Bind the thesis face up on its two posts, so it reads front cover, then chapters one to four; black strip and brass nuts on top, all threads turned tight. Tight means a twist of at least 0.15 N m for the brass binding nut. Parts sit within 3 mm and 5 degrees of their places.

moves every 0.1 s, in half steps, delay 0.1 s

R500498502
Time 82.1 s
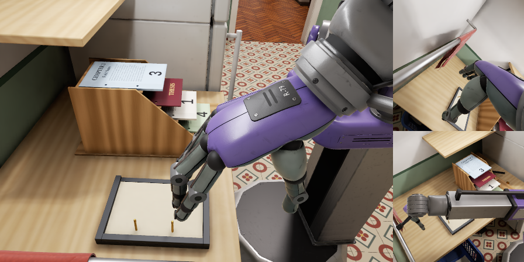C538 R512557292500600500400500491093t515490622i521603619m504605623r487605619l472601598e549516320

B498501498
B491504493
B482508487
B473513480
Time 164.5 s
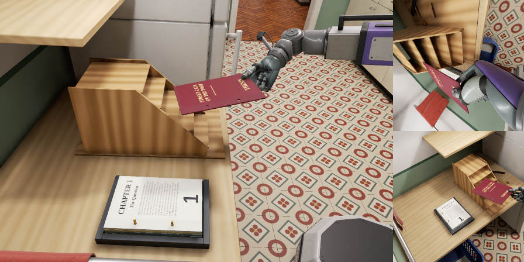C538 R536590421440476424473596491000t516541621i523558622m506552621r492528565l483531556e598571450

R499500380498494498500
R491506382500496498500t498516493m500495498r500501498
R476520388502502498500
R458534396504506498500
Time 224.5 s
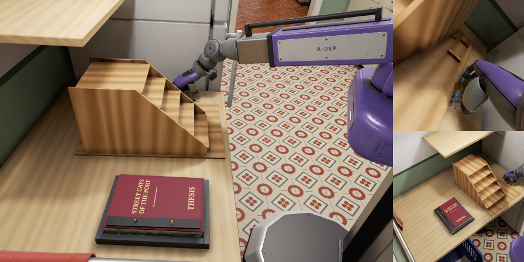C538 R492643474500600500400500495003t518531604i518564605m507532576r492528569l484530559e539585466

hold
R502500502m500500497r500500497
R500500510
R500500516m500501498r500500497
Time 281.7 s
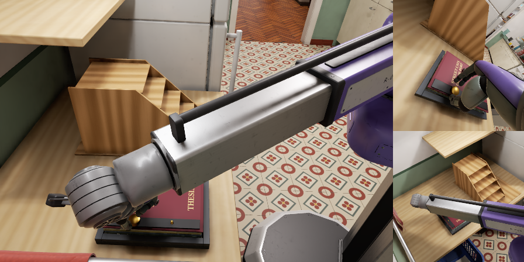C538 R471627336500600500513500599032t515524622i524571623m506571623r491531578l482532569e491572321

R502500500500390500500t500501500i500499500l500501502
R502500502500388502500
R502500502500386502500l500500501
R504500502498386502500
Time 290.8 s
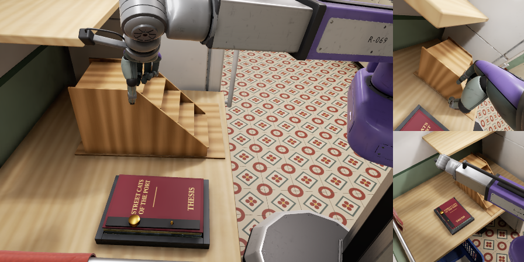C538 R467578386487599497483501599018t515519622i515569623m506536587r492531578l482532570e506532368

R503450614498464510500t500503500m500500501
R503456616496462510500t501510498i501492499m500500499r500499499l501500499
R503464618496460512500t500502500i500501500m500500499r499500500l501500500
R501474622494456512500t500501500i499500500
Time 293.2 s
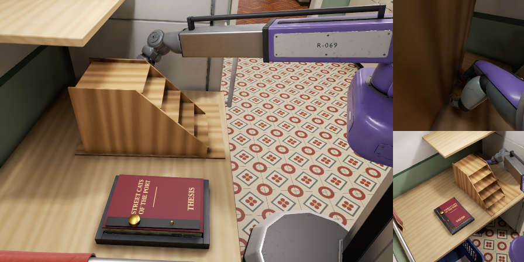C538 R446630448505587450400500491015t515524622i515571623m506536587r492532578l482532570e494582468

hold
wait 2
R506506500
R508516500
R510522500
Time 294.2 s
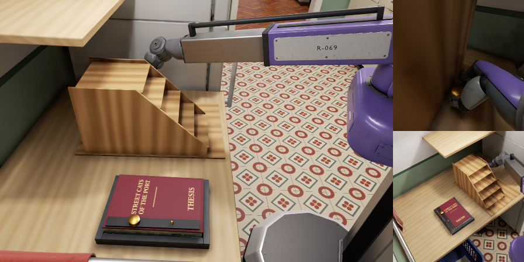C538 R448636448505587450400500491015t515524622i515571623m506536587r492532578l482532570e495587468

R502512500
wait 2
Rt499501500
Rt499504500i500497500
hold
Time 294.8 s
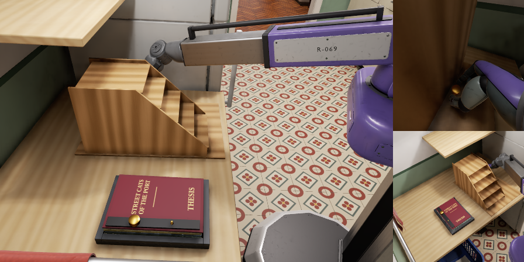C538 R448638448505587451400500491015t516524622i515571623m506536587r492532578l482532570e495590468

Ri500496500
Rt499503501i500496500
Rt499503500i500496499
Rt500504500i501495499
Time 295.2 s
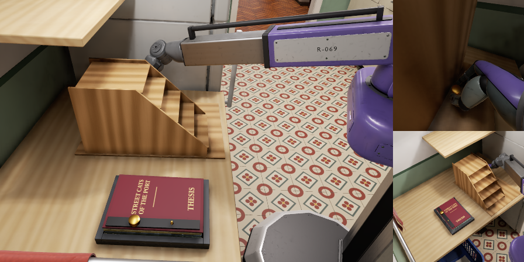C538 R448638448505587451400500491009t516527622i515567623m506536587r492532578l482532570e495589468

Rt499505500
Rt500503499i500501500m500500499
Rt500507498i500497500m500499497r500499497l500500498
Rt500511496i501493499m500498496r500499496l501499496
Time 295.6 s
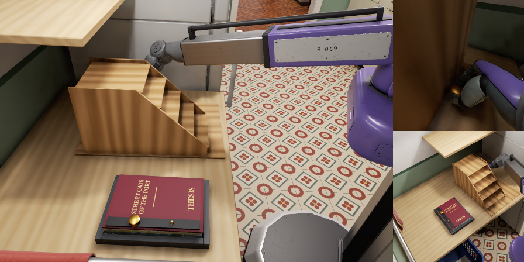C538 R448638448505587451400500491007t516529623i516565622m506536587r492532578l482532570e495589468

Rt500509497i501491498m500498496r500499496l502499496
Rm500498496r500499496l502500496
Rt500504499i501495499m500498496r500499496l501500496
Rt500503500i501496500m500499496r500499496
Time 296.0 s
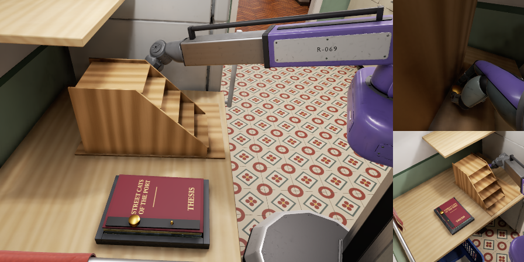C538 R448638448505587451400500491004t516531621i515565622m506534582r492530574l483531566e495590468

Rm500499496r500499496l500500498
Rm500500497
Rr500500497
Ri500495499l500500501
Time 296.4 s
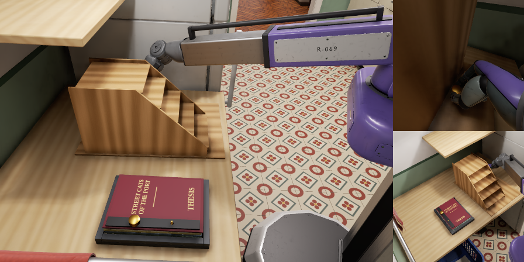C538 R448638448505587451400500491003t516531622i516566623m507533578r492529570l483531562e495589468

Rt500505498i500494499
Rt500506498i501492499m500500498r500500497l501500499
R502496500t500503499i501496499
R502494502m500500499r499500498l501500500
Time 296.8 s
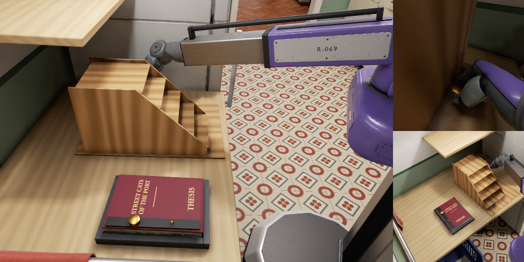C538 R448638448505587451400500491003t516531622i515565623m507533577r492530569l483531562e495589468

R502492502m500500501r499500500l500500502
R502488502t500504499m500500502
R502486504t500506499i500495499
R502482508t500506499
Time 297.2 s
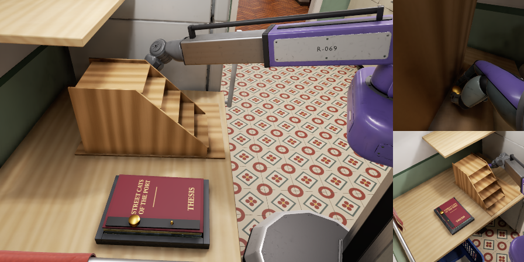C538 R448637448505587451400500491002t516531622i516564622m507533576r492529569l482531562e495588468

R502480514t500505499
R502476518t500504499i500498500
R502476522t500503499i500498500m500500499
R502480522t499498501i499505501m500503510r500502509l500502509
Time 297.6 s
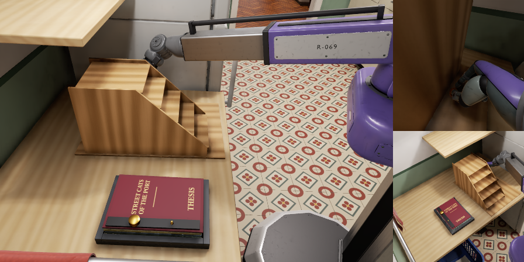C538 R448633450504587451400500491000t516537621i516559622m507533577r492529569l482531562e495585470

R500484518t499500502i499503501
R500488512t499501502i500499500
R502494506t500503501i501495499
Rt500505500l500500501
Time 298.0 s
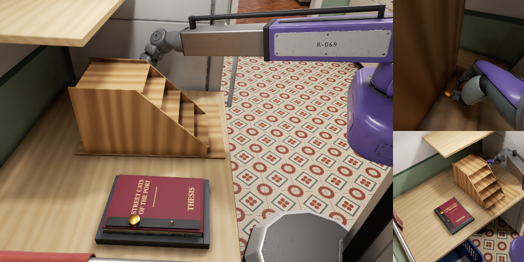C538 R448630454505587451400500491000t515537622i516561622m507536586r492531578l482532570e495583473

Rt500506499i501496499r500500499
Rt500506499
Rt500503500i500502501
Rt499490502i498516502
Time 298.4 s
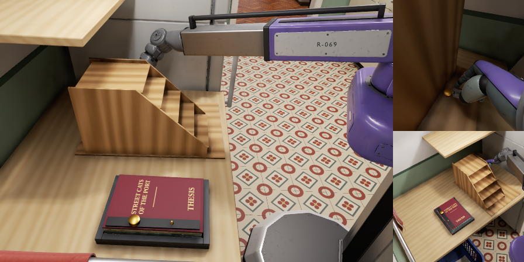C538 R448630454505587451400500491000t516540623i517556621m507537587r492532578l482532570e495583473

Rt499476503i498531501
Rt499464501i499540497
Rt501464499i501528497
Rt501472496i501515497
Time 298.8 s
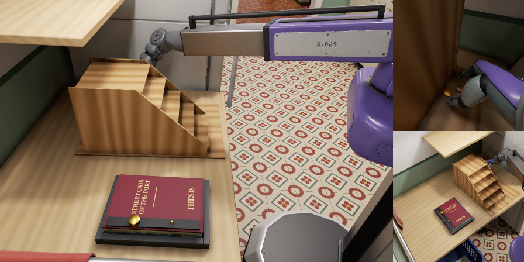C538 R448630454505587451400500491037t515512626i515592622m507536587r492532578l482532570e495583473

Rt500484497i500508498
Rt500492497
Rt500497499i499500500
Rt500503500i500495502
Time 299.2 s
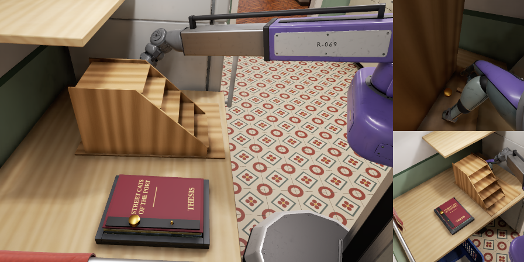C538 R448630454505587451400500491064t515491622i516603619m507536587r492532578l482532570e495583473

R502498498502498502500t500507500i500491502
R502500498t500510500i500490502
R502500496502498502500t500510500i500491498
R502502496504496502500t500509496i500491493
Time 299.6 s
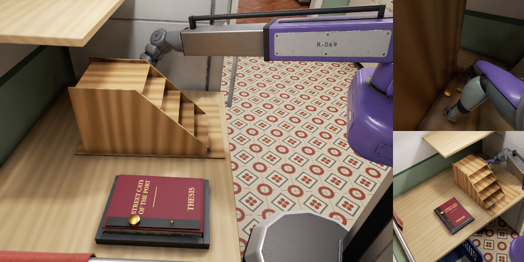C538 R448631454504587451400500490050t515499622i515592621m507536587r492532578l482532570e495583473

R504502494504496502500t500511489i500491488
R504502494504496502500t500509488i501491486
R502502494504496504500t500508489i501490491
R502502494506494504500t501508492i501496495
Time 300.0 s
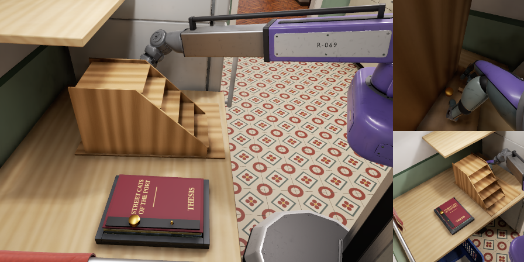C538 R448632453504589454401499488031t516512611i516580608m507536587r492532578l482532570e495583472

R502502494506494504500t501506496i501497499
R502502494506494504500t501505497i501497499
R504504494504496504500t500503499i500499500
R504504494504496502500t500503499i500497499m500500498r500499498l501500499
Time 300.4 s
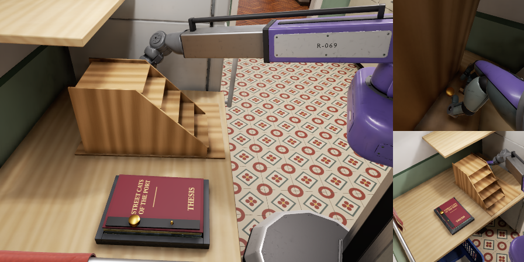C538 R448633452504591458401496484021t517519606i517575605m507536587r492532578l482532570e495584470

R504502494504496502500i500498500m500500499r500500499l501500500
R502502494506494504500i500499500
R502502494506494504500t500504499i500496499m500499499r500500498l500500499
R502502496504496504500t500501500i500499500m500500501r499500500l500500501
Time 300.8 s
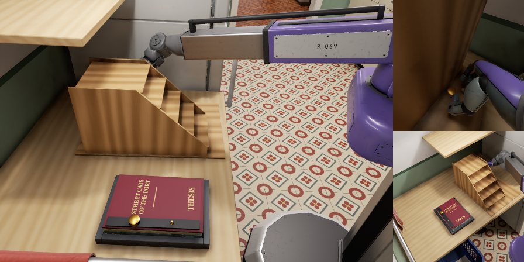C538 R448634450503592461402495480018t517521605i517573605m507536586r492532578l482532570e495584469

R504502496504496504500i500500501
R504502496504496502500t500499500i500502501r500500501
R502502496504496502500
R502502496
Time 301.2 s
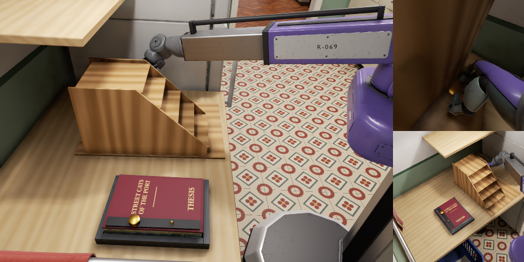C538 R448635450503593464403494477017t517523605i517573606m507536587r491531578l482532570e495585467

R502500496502498502500
R502500498502498502500
hold
hold
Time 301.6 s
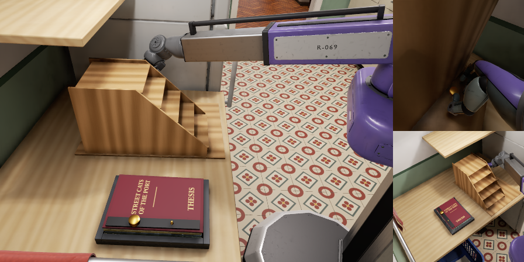C538 R448635449502594465403493476017t517522605i517573606m507536587r491532578l482532570e495585466

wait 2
R504508496
R504520494
R502526494
R502526496
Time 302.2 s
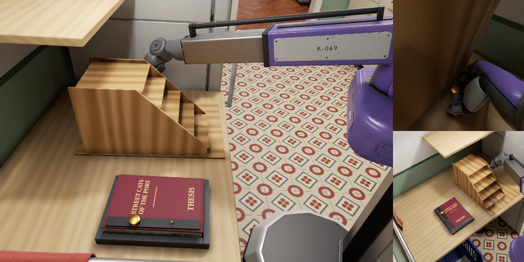C538 R448638448502594465403493476017t517522605i517573606m507536587r491532578l482532570e495587466

R502520498
R502514498
R502508500
hold
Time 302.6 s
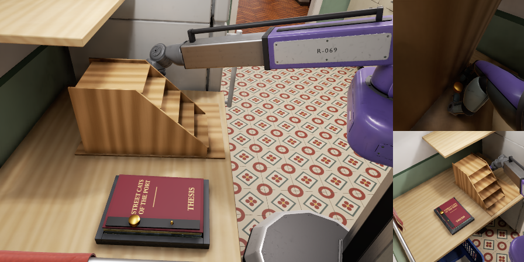C538 R448642448502594465403493476017t517522604i517573606m507536587r491532578l482532570e495591465

Rt500503500i500496500
Rt500505500i500495500
Ri500495500
Ri501495499
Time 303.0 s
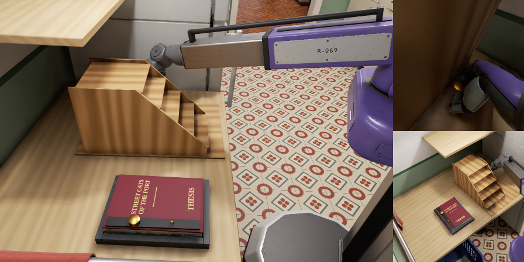C538 R448642448502594465403493476013t518525604i517570606m507536587r491532578l482532570e495591466

Ri501495499
Rt500502500i501495499
Rt500503500i501495499
Rt500504500i499500500
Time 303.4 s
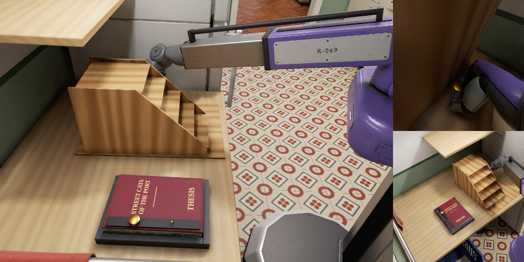C538 R448642448502594465403493476008t518528603i518564605m507536587r491532578l482532570e495591466

Rt499501500i500498499m500500499r500500499
Rt500503499i501496498m500499496r500499496l501500497
Ri501494498m500498496l502499496
Rt500504499i501494498m500498496r500499496
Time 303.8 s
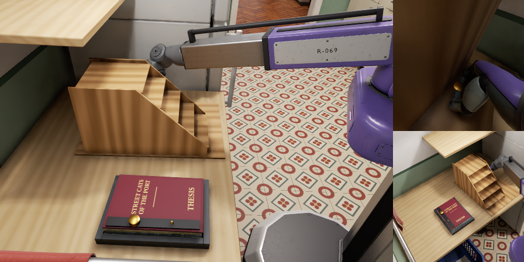C538 R448642448502594465403493476006t518529604i518564605m507536585r492531577l482532569e495591465

Rm500498496r500499496l502499496
Rm500498496r500499496l501499496
Rm500499496r500499496l501499496
Rm500499496r500499496l501499496
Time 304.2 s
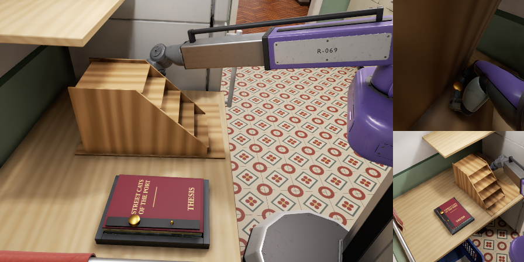C538 R448642448502594465403493476004t519529604i518564605m507533580r492530573l483530563e495591466

Ri501494497m500499496r500499496l501500497
Rt499503498m500499496r500499496
Rm500499496r500499496l500501498
hold
R506498500502496498500m500500497r500500496l500501498
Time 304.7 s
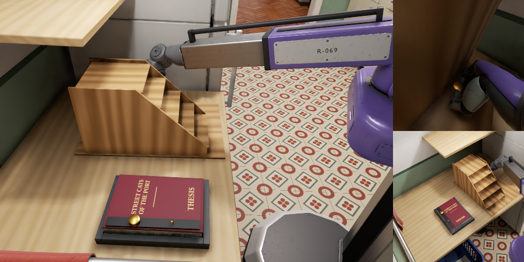C538 R448642448502594465403493476003t519530604i518564605m507532574r492528568l483530559e495591466

R512498502502492498500
R518496506504488498500i501495498m500501498r500500497
R524496510506486498500t499501499i501496499m500501500r500501498l501500502
R524498512510484500500i500497499m500501503r500501501l500500504
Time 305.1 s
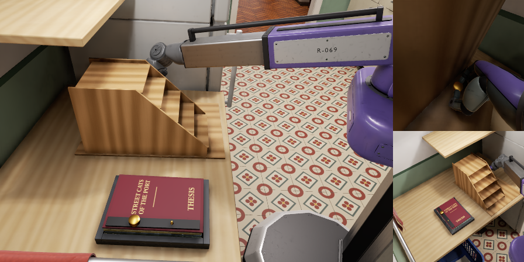C538 R451642449505594468405495470003t518530604i518564605m507532571r492528565l483531557e495591466

R522498514512480502500m500501505r499501502l500500505
R518498516514480502500i500496498m500501505r499501503l500500505
R516498518514480502500
R516498518516480504500
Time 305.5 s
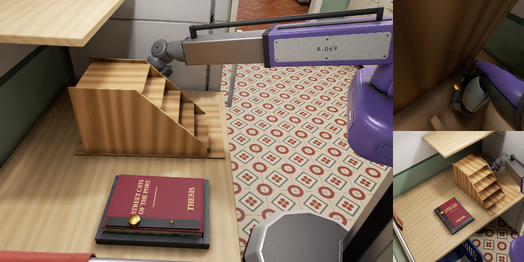C538 R455642452508597477410497457004t518529604i518564605m507533576r492530569l483531561e496589468

R518498518516480506500
R516498518516482506500
R514498522516486508500
R510498524516490510500
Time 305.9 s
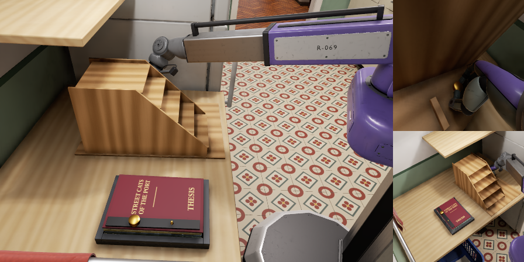C538 R458642456507599489416500446004t518529604i518564605m507534577r492530570l483531562e497587469

R510498524514492510500
R508498520512492508500
R508498514510494506500
hold
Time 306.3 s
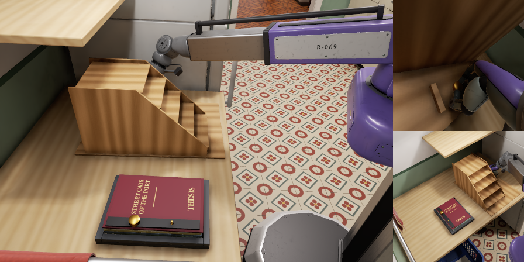C538 R459642461501600498420500441004t518529604i518564605m507534577r492530570l483531562e500586470

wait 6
R502500500
hold
hold
hold
Ri500498499m500500501r500499500
Rt501500500i500501500m500500499r500500499l500500499
Rt500499500m500500499r500500499l500500499
Rm500500499l501500500
Rt500498500i500501500l500500501
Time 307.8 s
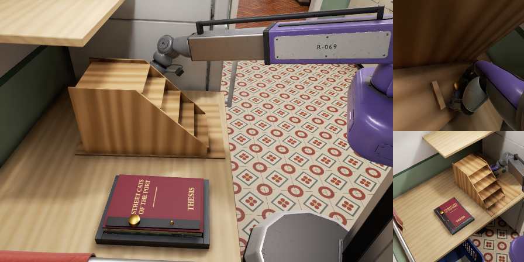C538 R459643461500600500420500440006t518528604i518565605m507534576r492530570l483531561e501586470

Rt500498500i500502500m500500501
Rt499494502i499505501
Rt499496500i499506501
Rt500498500
Ri499504501
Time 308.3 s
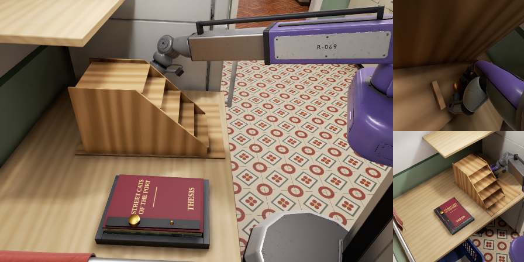C538 R459643461500600500420500440013t517524605i517569605m507533577r492530570l482531562e501586470

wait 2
R500500500
R500502500
Rt499504499i500498500m499503510r499501508l500502509
Rt500506499i501496500
R502502500
Rt500503500i500496500r500501502
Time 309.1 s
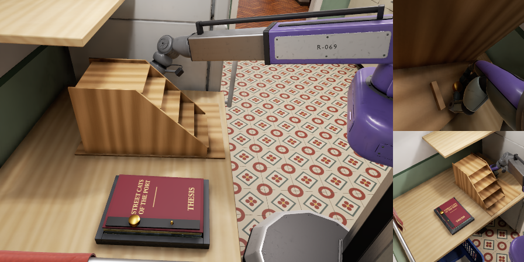C538 R459643461500600500420500440011t517527604i517570605m506535584r491531576l482532568e501586470

Ri500496500
Rt500501500i500496500
Rt500498500i500500501
Rt500500499i500499500m500500499r500499498l501500499
Rt500503498i500497498m500498496r500499496l501499496
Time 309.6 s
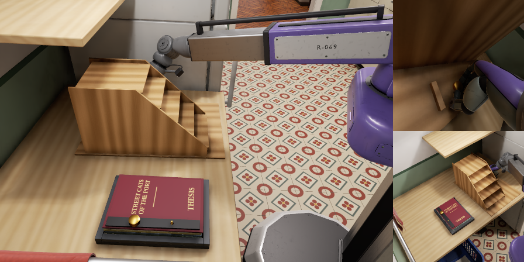C538 R459643461500600500420500440007t517529604i518566605m506536587r491532579l482532570e501586470

Rl502499496
Rt501504499i501495499m500498496r500499496l502499496
Rm500498496r500499496l502500496
Rm501498496r500499496l501499496
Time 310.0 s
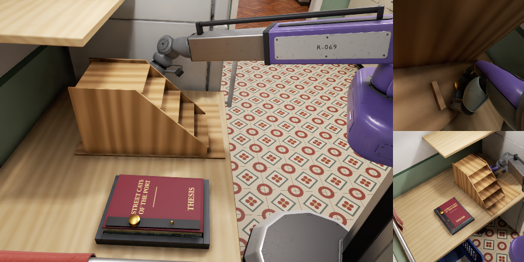C538 R459643461500600500420500440005t518530603i518565604m506534582r491530575l483531565e501586470

Rt500504499m501499496r500499496l501499496
Ri501495499m500499496r500499496l500499496
Rm500499496r500499496
Rm500499496r500499496l500500498
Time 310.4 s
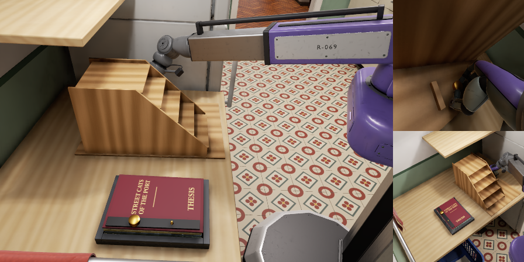C538 R459643461500600500420500440003t518530604i518565604m507532577r491529570l484530560e501586470

Rt500504498i500495498m500499496r500499496l500501498
hold
Rm500500497r500500496
R502498502
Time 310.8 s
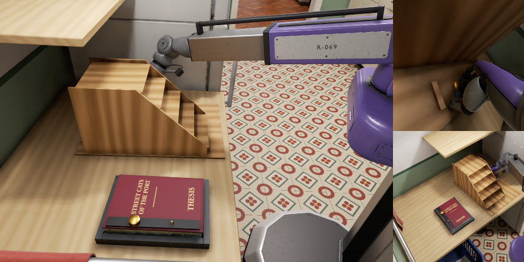C538 R459643461500600500420500440003t518530604i518565604m507531573r492528567l483531557e501586470

R502496502
R502490500t500503499i501496499m500501498r500501498
R502486500t500502499i501498499m500501501l501500502
R502482500i500498499m500501504r500501501l501500504
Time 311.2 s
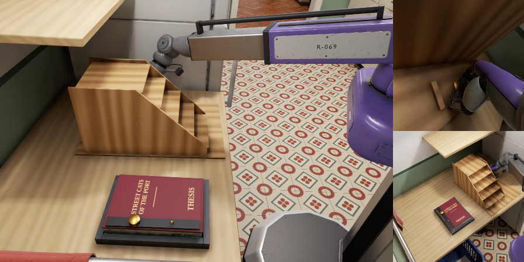C538 R459642461500600500420500440003t518530604i518565605m507532570r492529565l483531557e501586470

R502480500t500501499m500501506r500501502l500500505
R502474500r500501503l500500505
R502474500
R502482500
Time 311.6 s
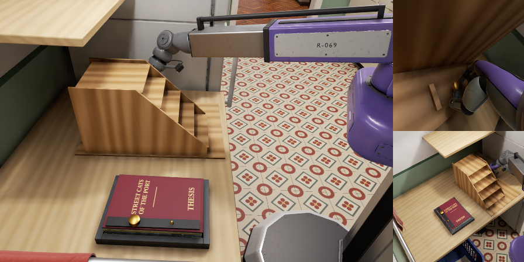C538 R459638461500600500420500440004t518530604i518565605m507533576r492530569l483531561e501582470

Rm500500502l500500502
hold
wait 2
R502484502
R504466502
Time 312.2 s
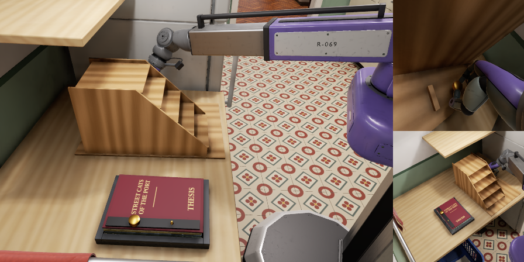C538 R459637461500600500420500440004t518530604i518565605m507533578r492530570l482531562e501581470

R506436502
R510410502
R516392504
R522384504
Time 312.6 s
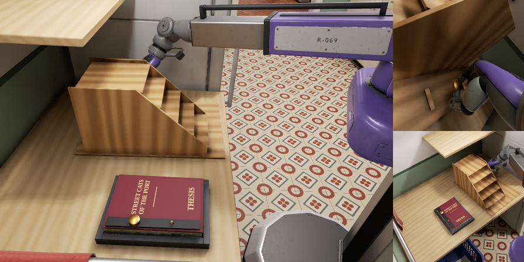C538 R460626461500600500420500440004t518530604i518565605m507533578r492530570l482531562e502571470

R528380502t499502499i501496499m500500499
R534384496t499503499m500500498r500500498l501500500
R542386484i501495498m500500497r500499497l501500499
R548396470t500504498m500500497r500499496l501500498
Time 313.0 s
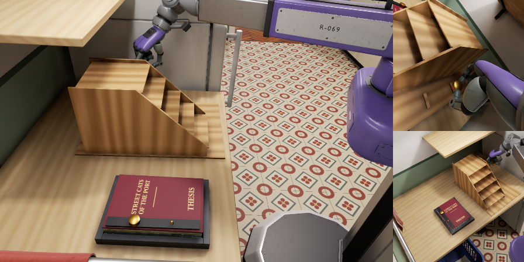C538 R465602462500600500420500440004t517530604i518565605m507533577r492530570l483531562e507551469

R550416448m500499496r500499496l501500497
R548438428m500500496r500500496
R544464408r499500496l501500498
R540484396
